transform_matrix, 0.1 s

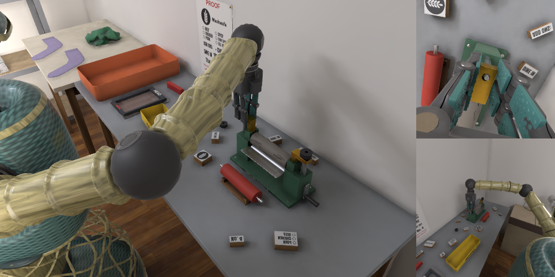R 719 157 168, -2 1 -100, 79 62 -1, 22. Camera 692 -680 722, -9 79 -61, 100 6 -6
matrix: -0.619 0.785 -0.016 0.719 0.785 0.619 0.010 0.157 0.017 -0.006 -1.000 0.168; gripper: 0.022

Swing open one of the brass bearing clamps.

matrix: -0.573 0.819 -0.015 0.718 0.819 0.574 0.011 0.157 0.017 -0.006 -1.000 0.179; gripper: 0.013
